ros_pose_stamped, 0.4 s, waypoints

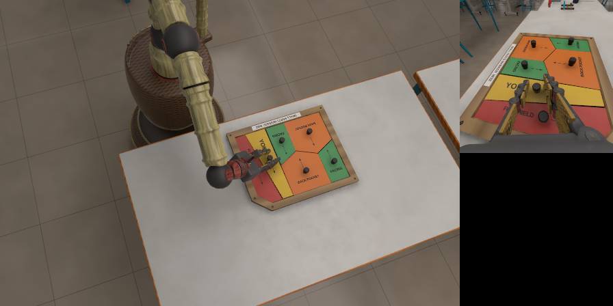R 613 61 45, 1 80 -60, 100 -2 -1, 34. Base. Camera 896 -401 1346, -27 25 -93, 57 82 6
pose: {position: {x: 0.6125, y: 0.0608, z: 0.0452}, orientation: {x: -0.638, y: -0.625, z: -0.317, w: 0.319}}
gripper: {position: 0.0339}
base: {forward: 0.0000, left: 0.0000, turn_left: 0.000}

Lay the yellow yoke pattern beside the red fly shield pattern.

pose: {position: {x: 0.6129, y: 0.0603, z: 0.0526}, orientation: {x: -0.638, y: -0.625, z: -0.317, w: 0.318}}
gripper: {position: 0.0420}
base: {forward: -0.0001, left: -0.0001, turn_left: 0.000}
